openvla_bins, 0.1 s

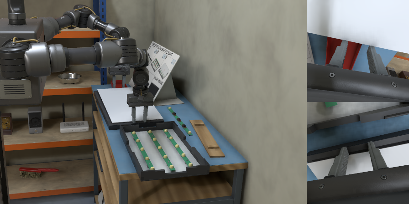R -64 79 1779, -5 93 37, -96 6 -28, 40. L -189 -87 2156, -6 91 41, -96 6 -29, 40. Camera 1519, 3 -94 -33

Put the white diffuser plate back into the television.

129 121 124 128 128 128 93 129 120 124 128 128 128 92
